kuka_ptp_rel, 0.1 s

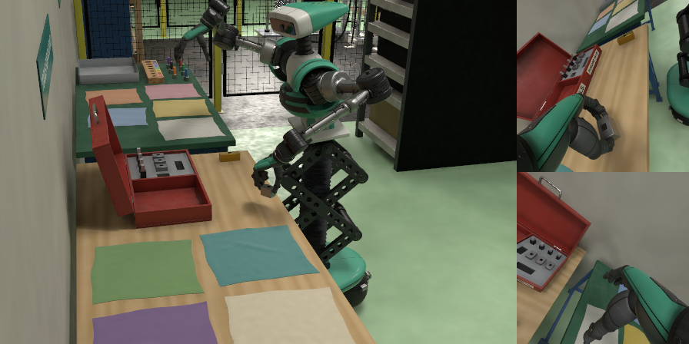R joints 111 29 -62 102 -108 109 -115, 480 -50 375, 0 0 -100, 100 0 0, 96, tips 15 -12 123, 21 106 124, 4 106 125, -13 107 122, -28 104 102. L joints 62 121 -80 107 144 -54 -86, 293 505 77, 1 0 -100, -67 74 -1, 37, tips 15 -21 124, 24 -72 126, 7 -72 125, -10 -42 56, -22 -41 51. Torso joints 229. Base. Camera 697 2283 951, -19 -89 -41, -98 19 2

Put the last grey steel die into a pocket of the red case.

L: PTP_REL {A1 -1.38, A2 -0.28, A3 2.33, A4 1.33, A5 -0.63, A6 2.27, A7 3.93}
L: GRIP(21.9)
